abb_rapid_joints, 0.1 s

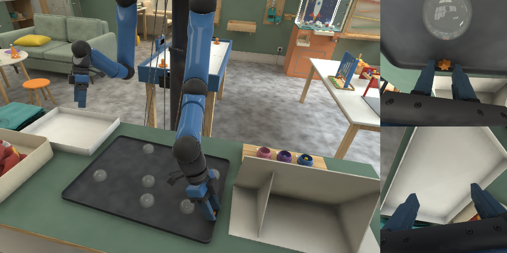R joints -10 5 125 0 -112 35, 478 -145 134, 31 5 -95, 39 90 18, 94. L joints 28 35 56 -24 -82 70, 562 578 26, -5 44 -90, -99 -11 0, 33. Torso joints 665. Base. Camera 994 745 625, -71 -44 -55, -55 84 4
T_ROB_R: MoveAbsJ [-10.0,4.9,125.1,0.0,-111.8,35.1], vmax, fine, tool0;
T_ROB_R: g_MoveTo 94.0;
T_ROB_L: MoveAbsJ [28.2,35.4,56.1,-24.4,-81.7,69.7], vmax, fine, tool0;
T_ROB_L: g_MoveTo 33.0;
Set_torso [665.1];
Set_base [0.0,0.0,0.0];

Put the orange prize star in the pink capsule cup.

T_ROB_L: MoveAbsJ [28.2,35.6,55.9,-24.5,-81.7,69.7], vmax, fine, tool0;
T_ROB_L: g_MoveTo 11.0;
Set_base [0.1,0.0,0.0];
